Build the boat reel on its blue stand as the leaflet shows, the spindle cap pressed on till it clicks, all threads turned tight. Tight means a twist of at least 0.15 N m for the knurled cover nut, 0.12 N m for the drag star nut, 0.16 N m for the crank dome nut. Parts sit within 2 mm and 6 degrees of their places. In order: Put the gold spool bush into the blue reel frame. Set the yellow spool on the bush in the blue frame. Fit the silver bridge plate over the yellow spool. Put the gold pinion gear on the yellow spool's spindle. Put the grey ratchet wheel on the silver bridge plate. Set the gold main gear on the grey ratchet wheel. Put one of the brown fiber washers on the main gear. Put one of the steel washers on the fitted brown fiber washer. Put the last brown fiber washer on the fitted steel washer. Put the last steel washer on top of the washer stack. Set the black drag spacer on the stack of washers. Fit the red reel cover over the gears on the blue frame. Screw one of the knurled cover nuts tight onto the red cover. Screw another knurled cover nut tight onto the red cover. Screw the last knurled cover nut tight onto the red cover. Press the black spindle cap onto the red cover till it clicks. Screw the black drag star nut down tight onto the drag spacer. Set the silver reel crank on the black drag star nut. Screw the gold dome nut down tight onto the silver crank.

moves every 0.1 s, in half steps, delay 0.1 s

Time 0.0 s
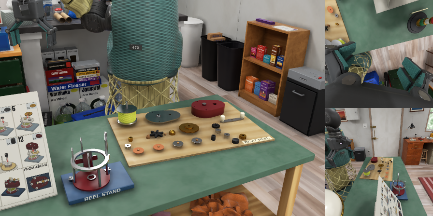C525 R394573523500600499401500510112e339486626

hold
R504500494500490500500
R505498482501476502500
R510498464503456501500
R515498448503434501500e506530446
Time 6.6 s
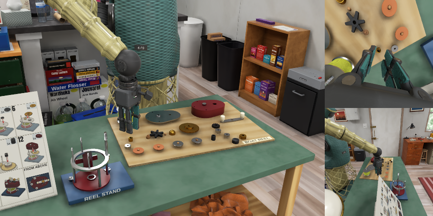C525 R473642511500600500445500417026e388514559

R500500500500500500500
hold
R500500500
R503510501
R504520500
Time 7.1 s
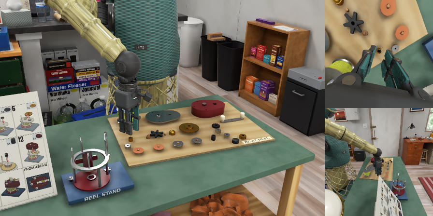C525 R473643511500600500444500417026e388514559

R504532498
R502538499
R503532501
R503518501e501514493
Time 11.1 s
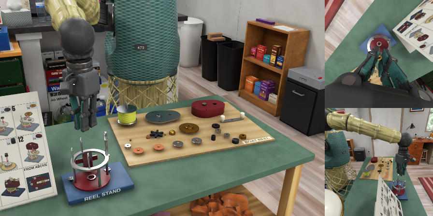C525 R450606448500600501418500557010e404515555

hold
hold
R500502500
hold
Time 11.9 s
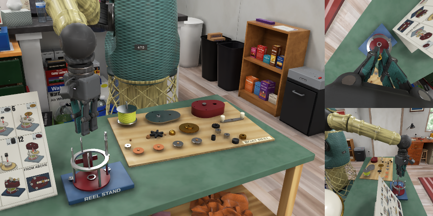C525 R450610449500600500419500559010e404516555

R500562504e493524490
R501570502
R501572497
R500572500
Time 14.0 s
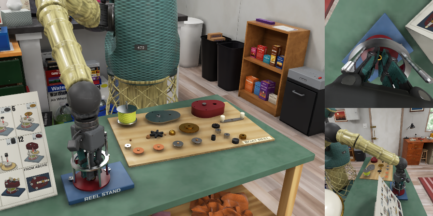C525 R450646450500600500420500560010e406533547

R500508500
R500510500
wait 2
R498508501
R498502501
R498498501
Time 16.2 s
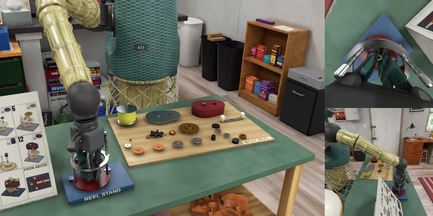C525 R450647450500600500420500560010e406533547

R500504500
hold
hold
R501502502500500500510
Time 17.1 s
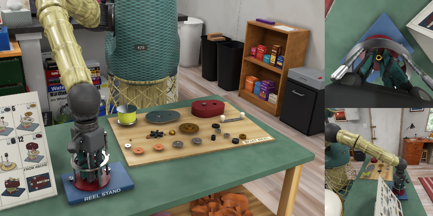C525 R450647450500600500420500560017e406534547

R500470500
R500442500e492472511
R503418501e490462516
R501402502e492452520
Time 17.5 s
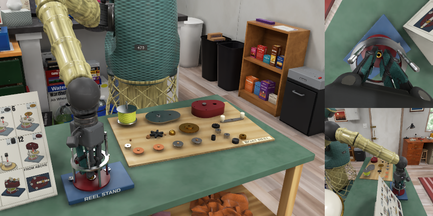C525 R450638450500600500420500560017e404528550

R500394500e495450522
R500390500e497452521
R503394505500498500504e498452523
R505400524e491442528
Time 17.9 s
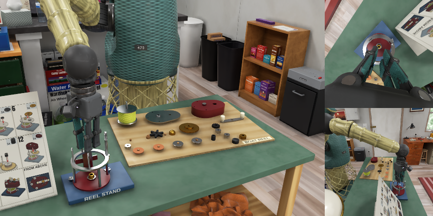C525 R450616450500600499420501560017e403517555

R510412549503500501508
R514434575503500501500
R518458593500498500504
R518478604e468432555
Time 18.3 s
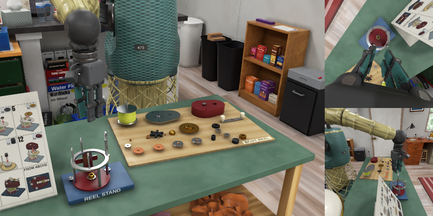C525 R452600459500600500419500559025e401505562

R519488606502498499503e469442552
R519498606e477448549
R520504608503500501504e483450548
R521508610e486456546
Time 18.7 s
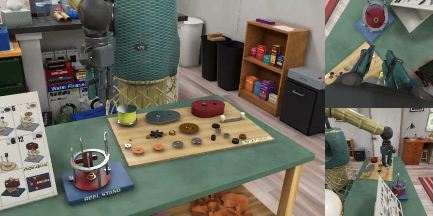C525 R457597484500600499418501558034e394488576

R521512610502498499504e490458545
R520516608e493462541
R521518605502498499504e496466539
R521522605e501470535
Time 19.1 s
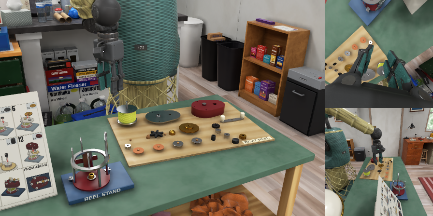C525 R461600507500600499418501557041e393479586

R521526605503500501504e506470532
R518532604e512472530
R519538602502498499504e516478525
R519548595e523482516
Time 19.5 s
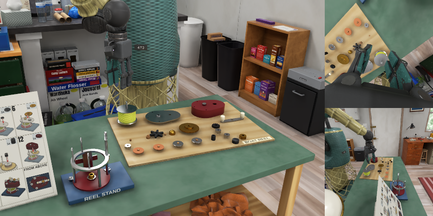C525 R465605527500600499418500557047e395474592

R516556585502500499503e533488504
R512566567503500501500e540498490
R509568547e542508480
R505554524500498500500e532512478
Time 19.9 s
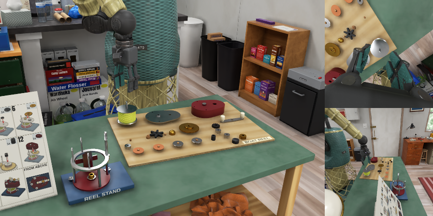C525 R469617545500600500417500556053e402471593

R502534510e518510482
R500516504e506506490
Re501502497
hold
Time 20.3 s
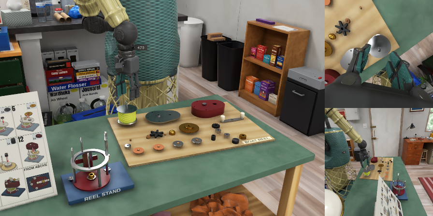C525 R469625548500600500417500556053e407473590

hold
R502504499500500500481
R504510498500500500469
R504514498
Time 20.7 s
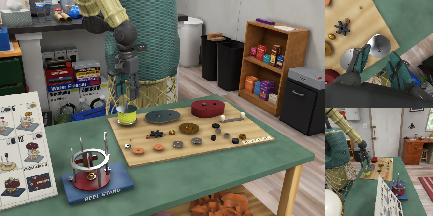C525 R469626548500600500417500555048e407473590

R502518499
R500528500
R501534502
R503530501
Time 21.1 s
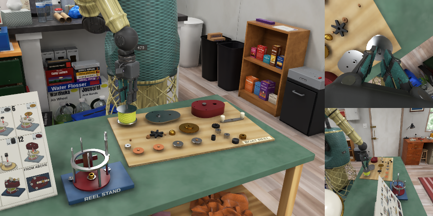C525 R470631548500600500417500555022e411475587

R500518500
R500508500
hold
R500500500
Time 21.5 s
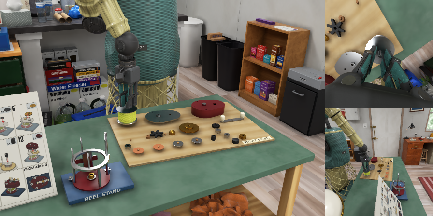C525 R470635548500600500417500555022e414477585

R500498500500500500478
hold
hold
hold
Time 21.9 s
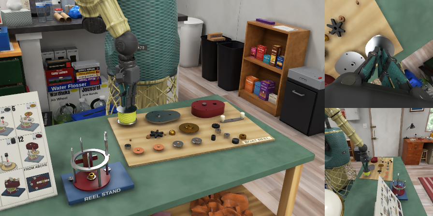C525 R470635548500600500417500555007e414477585

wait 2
R500488500
R500474500
R499448494e461484525
R498428486500496500500e446482530
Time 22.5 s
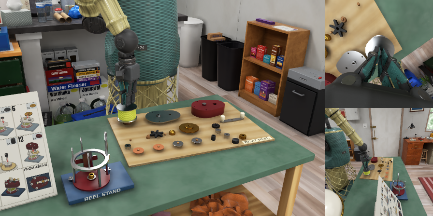C525 R470631548500600500417500555007e412475586

R494416465500494500500e436486528
R490416445500494500500e439496520
R489426430500494500500e446506508
R487434422e457512498
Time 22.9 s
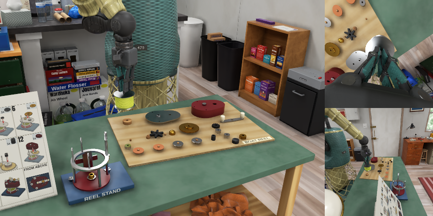C525 R468612537500600500414500552007e397473592

R487440416500496500500e466516489
R487446411500494500500e475518485
R483452408498494501500e483522479
R482454407498494501500e489522477
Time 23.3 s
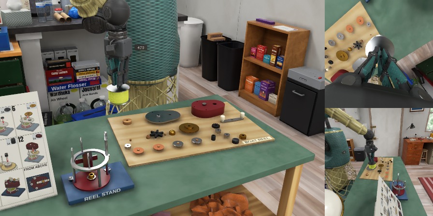C525 R464601520500600500413500549007e392476590

R484458406498494501500e494526474
R486460405498494501500e500528471
R483462404498494501500e502528468
R482462402497494499500e506528466
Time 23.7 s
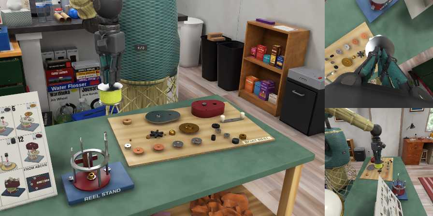C525 R460592500500600500411499545007e390482584

R483466404e512534464
R482470402498496501500e519538460
R483474399498494501500e523540456
R483480399498494501500e528546451
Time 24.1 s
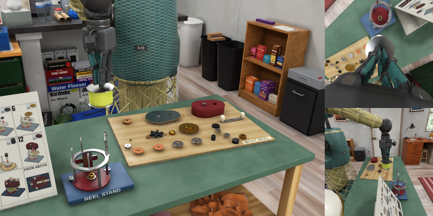C525 R456584476500600500409500541007e393492573

R483492399498494501500e531554448
R484508401498494501500
R486532418498494501500
R490548443
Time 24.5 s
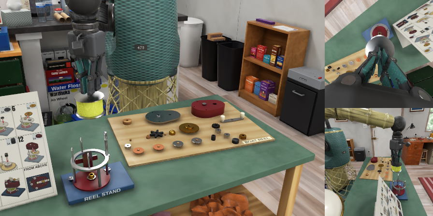C525 R452586456500600501407499537007e400505562

R496544469
R499532489497498499500
R503516501
hold
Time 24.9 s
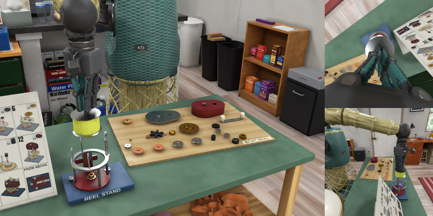C525 R451594452500600500407500536007e402510559

hold
hold
R501510502
R501526502499500503500
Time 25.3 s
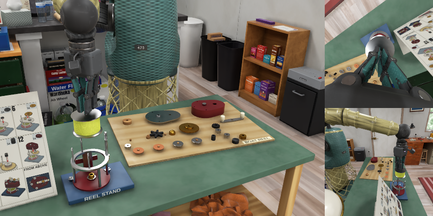C525 R451594452500600500407500536007e401510559

R501546502e496518491
R501560502
R500568500
R500568500
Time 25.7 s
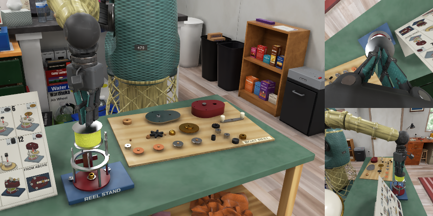C525 R451607452499600500407499536007e401514556

R501552502
R501532502
R500512500
R500502500
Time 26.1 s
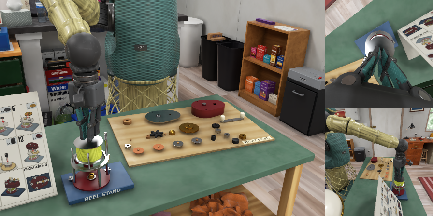C525 R451615452499600499407499536007e402518555

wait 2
R501498502
R501500502499500498500
R500504500
R498506501
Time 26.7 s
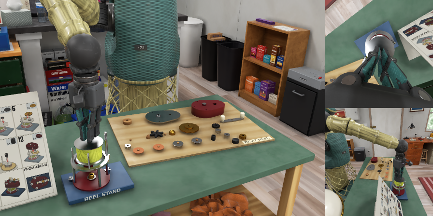C525 R451616452499600499407500536007e401517555

R501508502
R501508502
R501510502
R500510500
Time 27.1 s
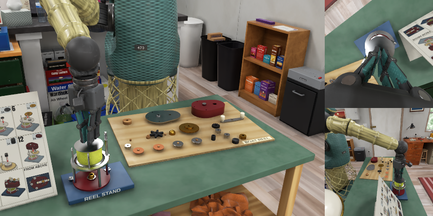C525 R451618452500600499407500536007e401518554

R500508500
R501508502
R501508502e496508495
R500508500
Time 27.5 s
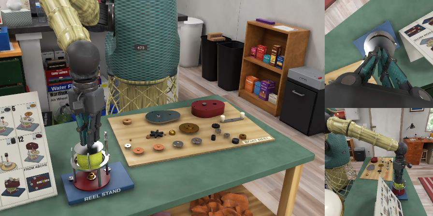C525 R451620452500600499407500536007e401520554

R500510500
R501510502
R503508501
R502506499
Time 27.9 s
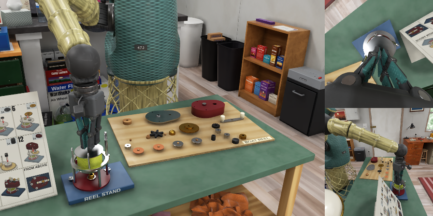C525 R451622452500600499407500536007e401521553

R500508500
R500508500
R501508502
R501508502
